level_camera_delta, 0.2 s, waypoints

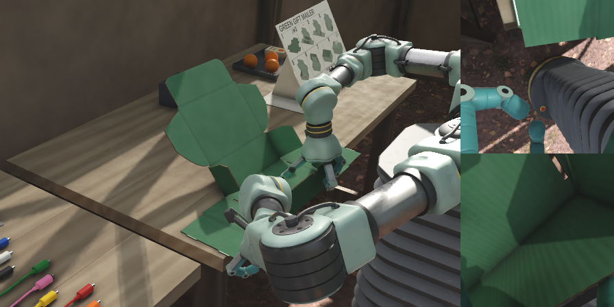R 265 742 1207, 19 98 -7, 92 -21 -32, 86, tips 0 -114 125, 17 10 108, -17 10 108. L 102 766 909, 8 95 29, 25 -30 92, 84, tips 0 112 126, 16 -9 108, -16 -10 108. Base. Camera 1539, 2 48 88, 100 -5 0

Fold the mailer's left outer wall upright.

R502506500498499494497t500504504i500500500m500500500 L517546497518491496499t500500500i500500500m500500500
